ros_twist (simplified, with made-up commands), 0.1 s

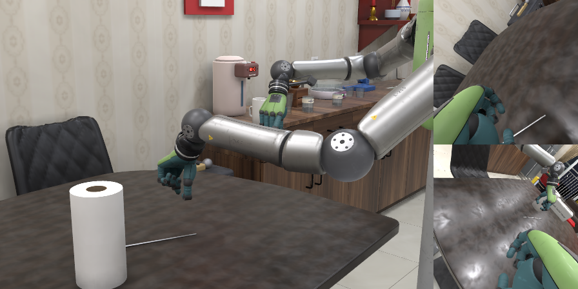R 450 -318 167, 0 1 -100, 18 98 1, 16, tips 17 25 106, 17 69 107, 6 43 74, -10 40 66, -21 39 59. L 666 121 108, 8 6 -99, -56 83 0, 15, tips 17 -25 107, 17 -68 108, 6 -43 74, -10 -40 66, -21 -39 59. Camera 403 1283 522, 14 -96 -23, -99 -15 0

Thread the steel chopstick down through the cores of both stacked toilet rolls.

right_twist: {linear: {x: 0.000, y: 0.000, z: 0.000}, angular: {x: 0.00, y: 0.00, z: 0.00}}
right_gripper: {position: 0.016}
right_thumb: {thumb_x: 0.000, thumb_y: 0.000, thumb_z: 0.000}
right_index: {index_x: 0.000, index_y: 0.000, index_z: 0.000}
right_middle: {middle_x: 0.000, middle_y: 0.000, middle_z: 0.000}
right_ring: {ring_x: 0.000, ring_y: 0.000, ring_z: 0.000}
right_little: {little_x: 0.000, little_y: 0.000, little_z: 0.000}
left_twist: {linear: {x: 0.002, y: 0.007, z: -0.192}, angular: {x: -0.23, y: 0.20, z: -0.05}}
left_gripper: {position: 0.016}
left_thumb: {thumb_x: 0.000, thumb_y: 0.000, thumb_z: 0.000}
left_index: {index_x: 0.000, index_y: 0.000, index_z: 0.000}
left_middle: {middle_x: 0.000, middle_y: 0.000, middle_z: 0.000}
left_ring: {ring_x: 0.000, ring_y: 0.000, ring_z: 0.000}
left_little: {little_x: 0.000, little_y: 0.000, little_z: 0.000}
